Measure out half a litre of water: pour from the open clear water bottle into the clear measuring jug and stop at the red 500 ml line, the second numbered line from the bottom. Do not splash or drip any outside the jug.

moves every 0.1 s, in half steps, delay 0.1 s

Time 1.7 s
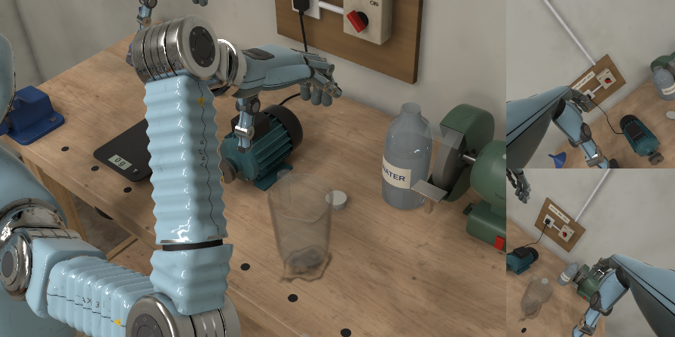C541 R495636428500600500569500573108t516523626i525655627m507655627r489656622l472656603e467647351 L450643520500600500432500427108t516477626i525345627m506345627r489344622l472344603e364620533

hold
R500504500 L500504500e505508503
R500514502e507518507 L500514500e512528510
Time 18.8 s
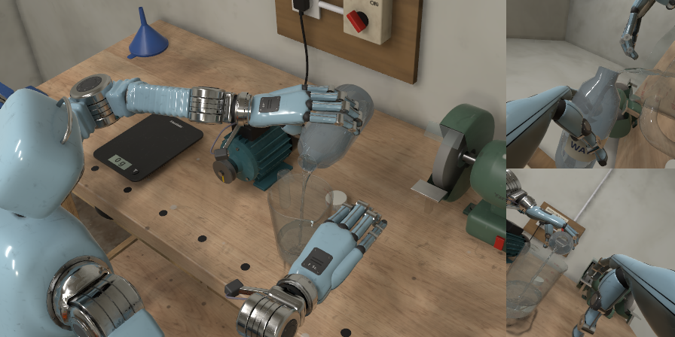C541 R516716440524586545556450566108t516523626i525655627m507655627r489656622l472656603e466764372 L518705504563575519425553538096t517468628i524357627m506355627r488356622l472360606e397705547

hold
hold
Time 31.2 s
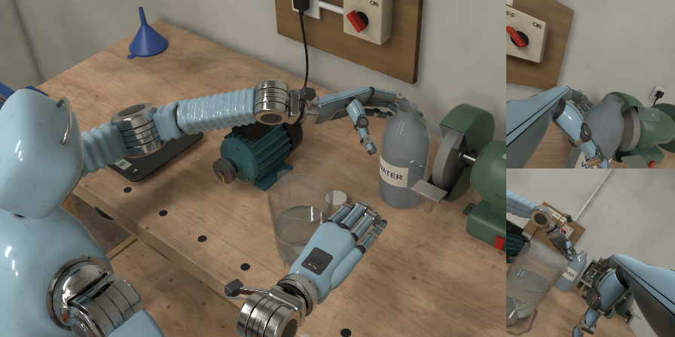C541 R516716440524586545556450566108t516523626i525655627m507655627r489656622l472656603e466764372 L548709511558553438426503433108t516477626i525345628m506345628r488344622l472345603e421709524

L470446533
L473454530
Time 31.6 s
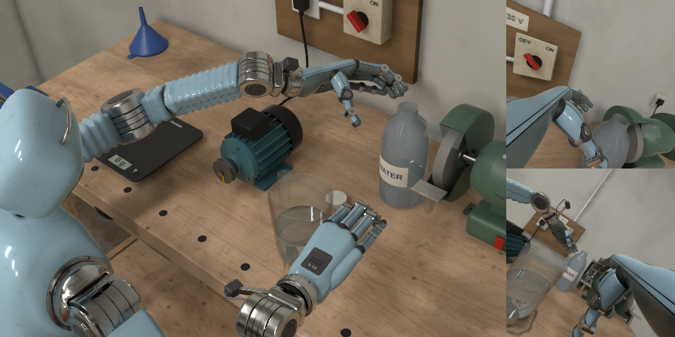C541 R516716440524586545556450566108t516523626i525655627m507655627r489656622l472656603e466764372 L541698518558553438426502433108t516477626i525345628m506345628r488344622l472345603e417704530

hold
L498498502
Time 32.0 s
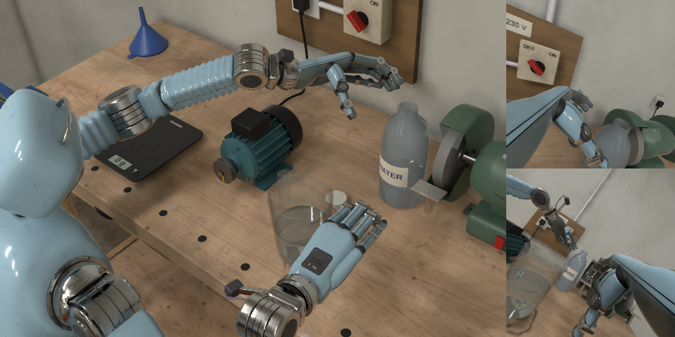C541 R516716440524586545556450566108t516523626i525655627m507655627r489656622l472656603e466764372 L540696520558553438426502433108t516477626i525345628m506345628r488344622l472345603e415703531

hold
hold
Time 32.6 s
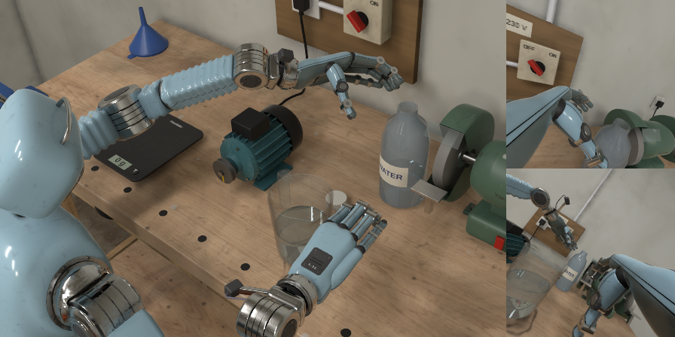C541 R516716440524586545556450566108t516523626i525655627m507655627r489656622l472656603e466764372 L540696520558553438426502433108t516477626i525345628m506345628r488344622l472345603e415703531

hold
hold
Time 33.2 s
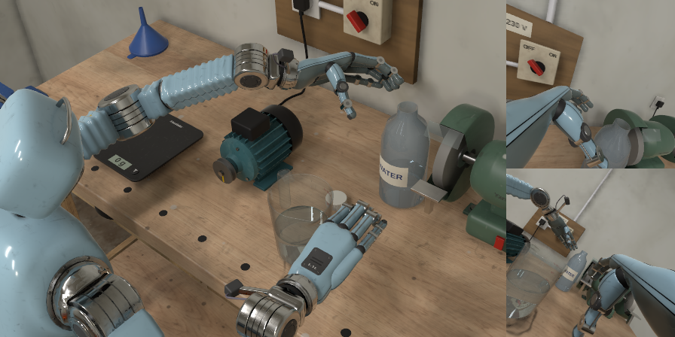C541 R516716440524586545556450566108t516523626i525655627m507655627r489656622l472656603e466764372 L540696520558553438426502433108t516477626i525345628m506345628r488344622l472345603e415703531

done
